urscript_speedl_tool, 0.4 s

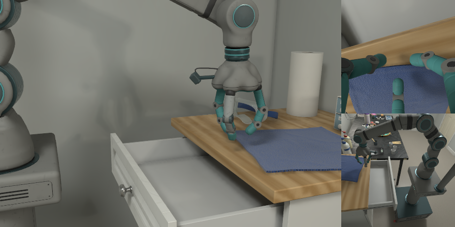R 170 256 878, 5 100 7, 44 -8 90, 48, tips 0 -34 179, 30 17 179, -30 17 179. Camera 1219, 0 24 97, 100 0 0

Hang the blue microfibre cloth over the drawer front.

speedl(in_tool([-0.078, 0.079, -0.002, 0.20, 0.05, -0.13]), a=5)
rq_move(188)
set_thumb([0.000, 0.000, 0.000])
set_index([0.000, 0.000, 0.000])
set_middle([0.000, 0.000, 0.000])
